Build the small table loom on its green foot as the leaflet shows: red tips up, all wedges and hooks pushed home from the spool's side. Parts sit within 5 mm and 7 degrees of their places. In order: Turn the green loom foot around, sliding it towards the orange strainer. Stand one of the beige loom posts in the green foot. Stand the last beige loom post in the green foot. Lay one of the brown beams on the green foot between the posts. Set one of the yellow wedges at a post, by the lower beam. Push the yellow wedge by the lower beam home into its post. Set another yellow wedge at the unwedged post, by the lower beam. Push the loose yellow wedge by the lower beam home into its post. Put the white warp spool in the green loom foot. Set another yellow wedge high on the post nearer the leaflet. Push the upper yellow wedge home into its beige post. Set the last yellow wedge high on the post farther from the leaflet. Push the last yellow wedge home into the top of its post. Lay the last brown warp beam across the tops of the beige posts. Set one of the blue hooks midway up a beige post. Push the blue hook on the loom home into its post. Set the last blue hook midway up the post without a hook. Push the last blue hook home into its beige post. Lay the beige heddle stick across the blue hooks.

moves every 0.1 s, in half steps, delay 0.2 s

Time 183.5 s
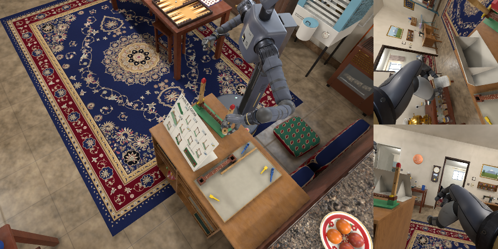C560 R556830610472558423436429471031t515515624i515579625m507544574r490540566l479539560e649794687 L567769402460585467575509434013t516473624i517434626m507455563r490457556l478458551e655773438

L529488599522530505500
L525494600521530508500
L524502603521528508500
L523512604518526510500
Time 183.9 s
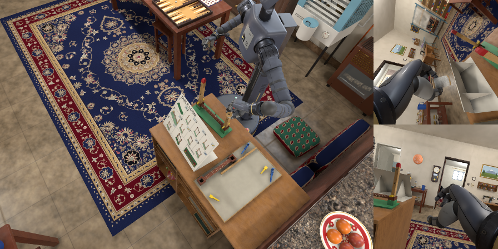C560 R556830610472558423436429471031t515515624i515579625m507544574r490540566l479539560e649794687 L574765425453588490559523422013t516473624i517434626m507455563r490457556l478458551e657779441

L517520602515526513500
L512532600513524514500t503481495
L509546597509522516500
L506558592505520515500
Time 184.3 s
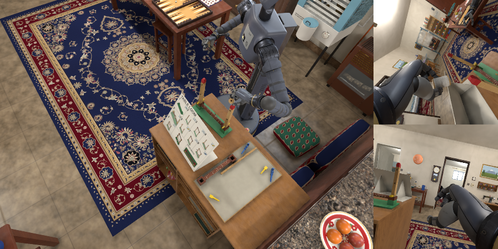C560 R556830610472558423436429471031t515515624i515579625m507544574r490540566l479539560e649794687 L579766448447584510540536416014t516473624i517434626m507455563r490457556l478458551e659790447

L502568587501516517500
L499578580497514517500
L495584572492510517500
L494588564485506516500
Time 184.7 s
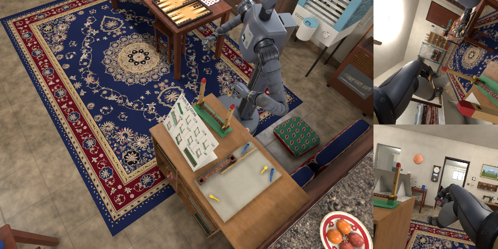C560 R556830610472558423436429471031t515515624i515579625m507544574r490540566l479539560e649794687 L580778468439577520524542412014t517473624i517434626m507455563r490457556l478458551e663804460

L493592558482500514500
L491596552480492513500t501481494
L491600548476488511500
L492602541474486511500e541512611
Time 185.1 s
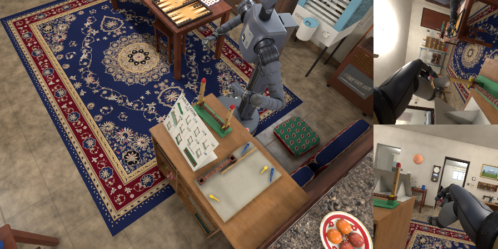C560 R556830610472558423436429471031t515515624i515579625m507544574r490540566l479539560e649794687 L579797483431571515515535408014t517473624i517434626m507455563r490457556l478458551e669816480

L493604534473486512500e560486594
L495608524473484512500e573462566
L499608512474484511500e568454539
L501604497478488510500e553458507
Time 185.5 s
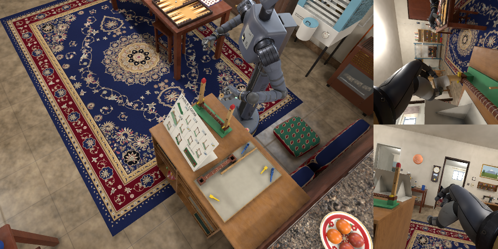C560 R556830610472558423436429471031t515515624i515579625m507544574r490540566l479539560e649794687 L576819491424565495523518404014t517473624i517434626m507455563r490457556l478458551e679818504

L501596487484492507500e535466475
L497576479e515480460
L494556476t500481495i502520493e497498469
L490538478
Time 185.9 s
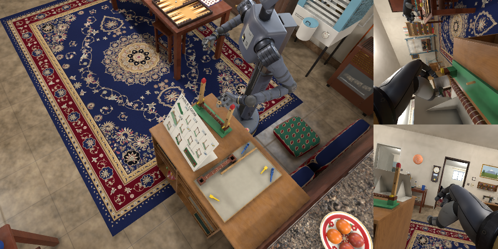C560 R556830610472558423436429471031t515515624i515579625m507544574r490540566l479539560e649794687 L576841491421557477531505405014t517473624i517434626m507455563r490457556l478458551e691810508

L490524483
L493512490
hold
hold
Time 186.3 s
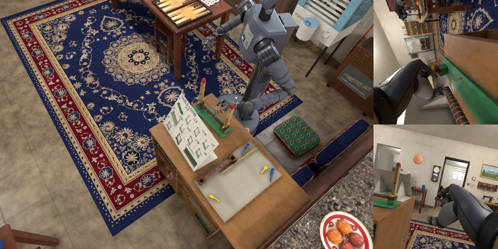C560 R556830610472558423436429471031t515515624i515579625m507544574r490540566l479539560e649794687 L574850486421556477531504405014t516473624i516435625m507455563r490457556l478458551e689811503

hold
hold
L498510501495500498500
L498516501491500495500
L500514500494498496500
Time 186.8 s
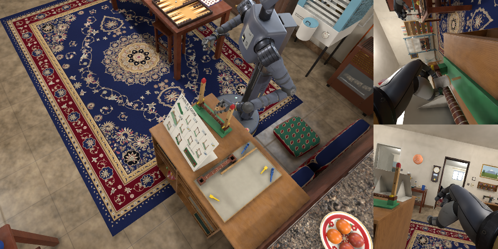C560 R556830610472558423436429471031t515515624i515579625m507544574r490540566l479539560e649794687 L574850486421556477531504405014t516473624i516435625m507455563r490457556l478458551e689811503

L500510500
L501512502
L500514500
L500514500
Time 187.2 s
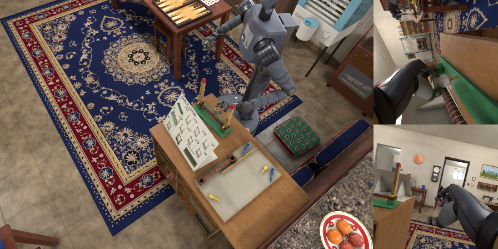C560 R556830610472558423436429471031t515515624i515579625m507544574r490540566l479539560e649794687 L573853486422557474532499405014t516473624i516435625m507455563r490457556l478458551e688812503

L500512500
hold
hold
hold
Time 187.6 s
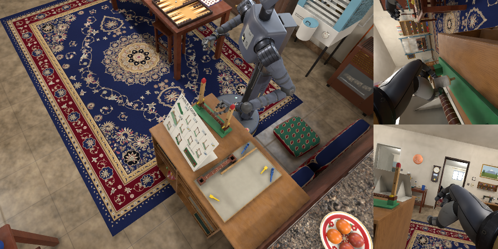C560 R556830610472558423436429471031t515515624i515579625m507544574r490540566l479539560e649794687 L573855486422557474532499405014t516473624i516435625m507455563r490457556l478458551e688812504

L500516500
L498530501498502501500
L498530501
L500524500
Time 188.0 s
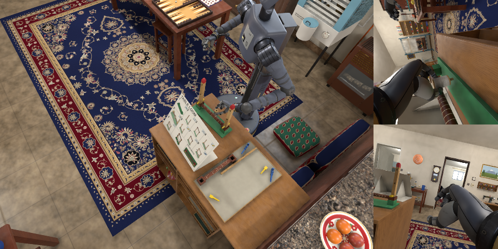C560 R556830610472558423436429471031t515515624i515579625m507544574r490540566l479539560e649794687 L573858486422557474532499405014t516473624i516435625m507455563r490457556l478458551e687812504

L500514500
hold
L500506500
hold
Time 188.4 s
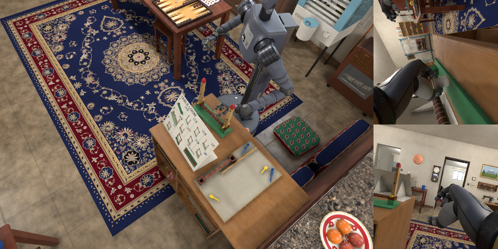C560 R556830610472558423436429471031t515515624i515579625m507544574r490540566l479539560e649794687 L573861486422556474531499405014t515474624i516435625m507455563r490457556l478458551e686813504

hold
Lt501490498i501510497
Lt501500500i500501500
Lt500501500i500498500
Lt500502500i500497500
Lt500503500i500496500
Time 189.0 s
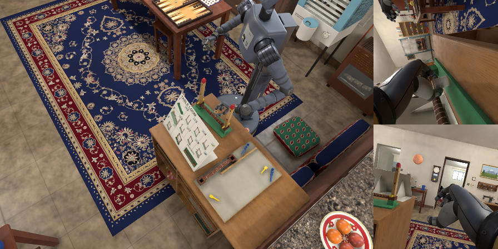C560 R556830610472558423436429471031t515515624i515579625m507544574r490540566l479539560e649794687 L573861486422556474531499405016t515475625i515434625m507455563r490457556l478458551e686813504

Lt500507500i500492500m500501503r500501502l500501501
Lt500507500i500492500m500501506r500501504l501503503
Ll500501504
Lm500500506r500501506l500501503
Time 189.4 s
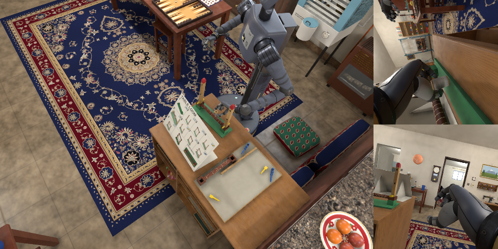C560 R556830610472558423436429471031t515515624i515579625m507544574r490540566l479539560e649794687 L573861486422557474531499405023t515480625i515428625m507455564r490458557l478459551e686814504

Lm500500505l501501506
Lm500501505r500501505
hold
hold
